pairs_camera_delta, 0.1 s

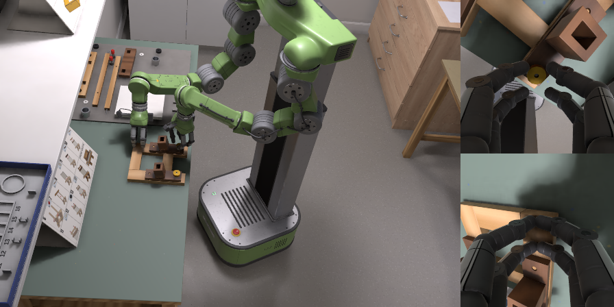R -368 -39 2032, -9 90 42, -4 -43 90, 0, tips 18 -8 145, 18 5 145, -18 6 144, -18 -7 145. L -200 -46 2010, -19 63 75, -60 -68 43, 19, tips 18 18 147, 18 -18 147, -18 -18 147, -18 18 147. Base. Camera 1579, 10 -65 -76

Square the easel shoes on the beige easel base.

R: position x=+0 y=+3 z=+2 rotation rx=+0.0 ry=+0.1 rz=-0.2 grip=+1 thumb thumb_x=+0 thumb_y=+3 thumb_z=-1 index index_x=+0 index_y=-1 index_z=+0 middle middle_x=+0 middle_y=+0 middle_z=+1 ring ring_x=+0 ring_y=+2 ring_z=-1 | L: position x=-1 y=+1 z=+1 rotation rx=+1.6 ry=-5.6 rz=-6.9 thumb thumb_x=+0 thumb_y=+0 thumb_z=+0 index index_x=+0 index_y=+1 index_z=+0 middle middle_x=+0 middle_y=+0 middle_z=+0 ring ring_x=+0 ring_y=+0 ring_z=+0 | base forward=+0 left=+0 turn_left=+0.0
